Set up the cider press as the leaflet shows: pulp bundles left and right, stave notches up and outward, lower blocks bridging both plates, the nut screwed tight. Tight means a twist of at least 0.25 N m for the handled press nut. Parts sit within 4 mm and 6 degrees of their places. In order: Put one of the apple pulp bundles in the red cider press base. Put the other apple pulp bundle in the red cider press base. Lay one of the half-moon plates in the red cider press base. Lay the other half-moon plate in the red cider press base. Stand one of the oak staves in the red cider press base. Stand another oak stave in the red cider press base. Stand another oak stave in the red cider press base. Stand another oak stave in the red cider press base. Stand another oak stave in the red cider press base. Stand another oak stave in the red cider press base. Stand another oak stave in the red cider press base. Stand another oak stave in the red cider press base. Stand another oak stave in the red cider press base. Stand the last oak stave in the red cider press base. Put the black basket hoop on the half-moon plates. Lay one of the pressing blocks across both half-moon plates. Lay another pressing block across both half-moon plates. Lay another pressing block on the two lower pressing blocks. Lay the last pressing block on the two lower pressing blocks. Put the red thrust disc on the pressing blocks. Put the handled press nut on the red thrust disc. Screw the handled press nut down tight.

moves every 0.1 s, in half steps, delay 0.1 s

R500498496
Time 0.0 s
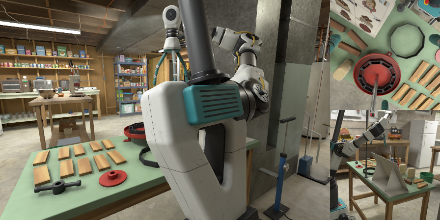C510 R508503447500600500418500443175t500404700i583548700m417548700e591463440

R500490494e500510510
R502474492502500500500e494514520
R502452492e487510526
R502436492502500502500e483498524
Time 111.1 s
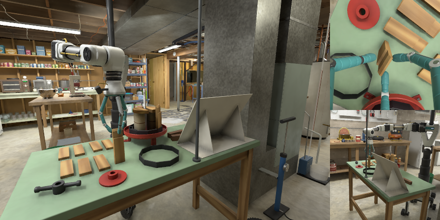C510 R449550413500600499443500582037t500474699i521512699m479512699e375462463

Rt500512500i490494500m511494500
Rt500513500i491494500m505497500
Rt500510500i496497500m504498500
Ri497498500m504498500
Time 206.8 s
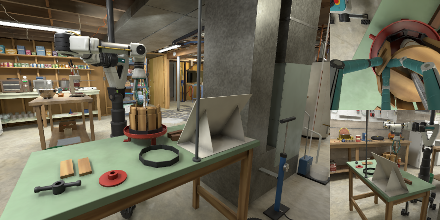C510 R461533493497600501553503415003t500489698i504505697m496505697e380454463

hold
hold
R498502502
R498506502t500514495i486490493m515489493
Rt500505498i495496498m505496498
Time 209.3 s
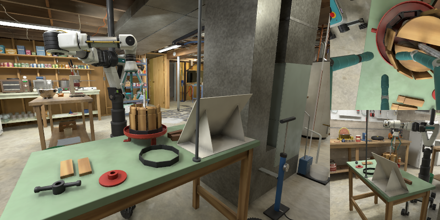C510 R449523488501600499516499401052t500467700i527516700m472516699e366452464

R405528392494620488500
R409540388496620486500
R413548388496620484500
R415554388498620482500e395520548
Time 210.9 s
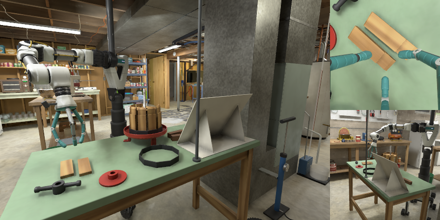C510 R401566412521596481443528577057t500465700i530517700m470518699e322459479

R477554465
R488528484
R494512496
hold
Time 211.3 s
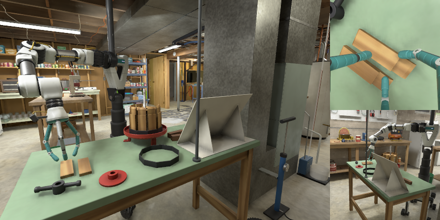C510 R397575405521596480450529582057t500465700i530517700m470518699e327460477

hold
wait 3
R502494506
hold
hold
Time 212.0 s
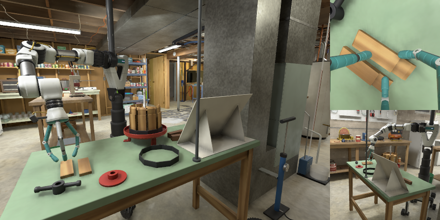C510 R397575405521595479450529581057t500465700i530517700m470518699e327460477

hold
R500508504
R500522504
R500532504
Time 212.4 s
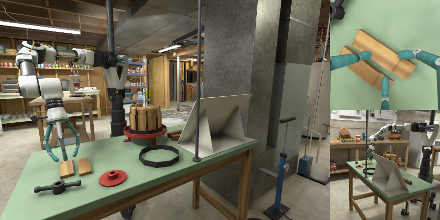C510 R397576405521595479450529581057t500465700i530517700m470518699e327460476

R500534504
R500522504
R498510504t500503500i497498500m502499500
Rt500506500i495497500m504497500
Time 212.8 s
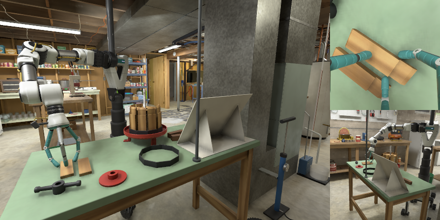C510 R397581405521596479450529582056t500465700i530517699m470518699e330461475

hold
Rt500504500i496498500m504497500
Rt500503499i496498499m503498499
Rt500505498i493497498m506497498
R500494506i493497498m506497498
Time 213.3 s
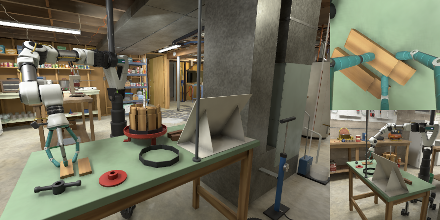C510 R397581405521596479450529581046t500472700i526514700m473515699e330461475

R500476512498500504500t500504500i492497499m508497499
R498452516496502508500t500502500i492497499
R496420520492502508500
R496398516490502506500t500495501i498502500m503501500
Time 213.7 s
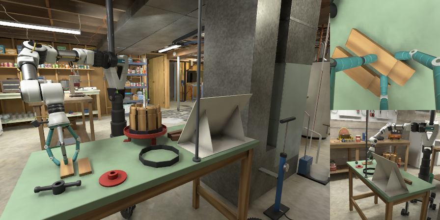C510 R397579406519596478449529581040t500477698i525512699m474512699e328461476

R506392496490502502500m503502500
R521400470m504502500
R537426445504500504500
R546452429516500510500i496500499
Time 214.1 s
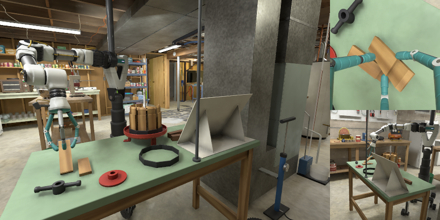C510 R397563405517595473450532580045t500473699i526515700m474514700e322458479

R548476427530500519500i495500499m505499499
R546490431537500525500
R539498445537500525500i495499499m506498499
R533500461532500521500i494499499
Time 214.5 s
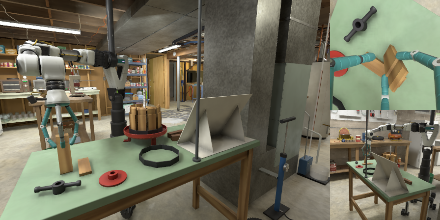C510 R404557394509599486447517583045t500473699i526515700m474515700e340461470

R518500480
Ri493499499m506499499
R498498502500500502500
Ri492498499m507498499
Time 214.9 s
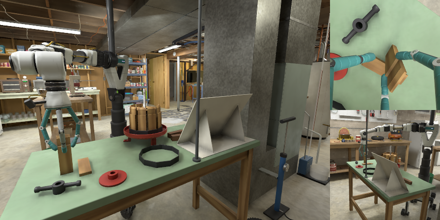C510 R408558389500600501447500585045t500473699i526515700m475514700e360465465

hold
Ri492498499
Ri491498499
R502500500m508499499
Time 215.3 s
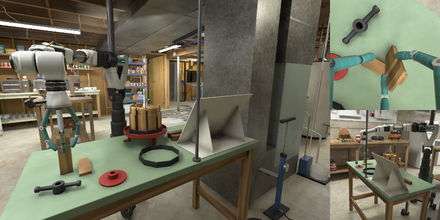C510 R408558389500600500446500584044t500473699i526514700m475514700e361465465

R508504490
R514506482i490499498
R519506476i490499498
R516504480m509499498
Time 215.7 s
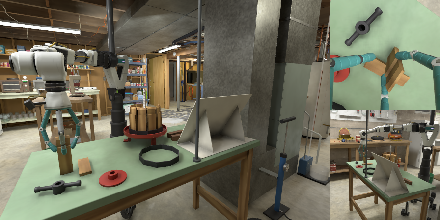C510 R409559387500600500446500584044t500473699i526514700m475514700e364465464

R510502488i489499498
Rt500494500i495502498m504502498
R500500502t500489500i501506499m497506499
R500498504t500490500i502507499m496507499
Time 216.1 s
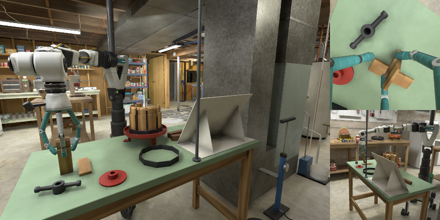C510 R411559384500600500447500584047t500469699i526515699m474515699e371467464

R500494506i504506499m495506499
R496486514t500507500i501499500m499499500
R487476524t500501500i501496501m499497501
R477466535t500505499i493492499m507493499e448472503
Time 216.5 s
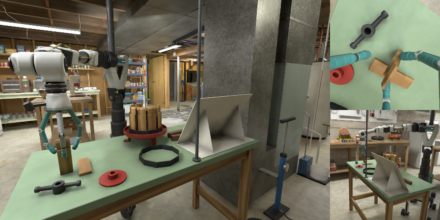C510 R411559385500600500447500584057t500466699i529519699m470520698e370467464

R471458545500498500500t500502500i500498501m500499501e434466506
R469454549t500500501i497498501m503498501e430472510
R471458547500498500500t500497501i498499501m502498501
R477466537m504497500
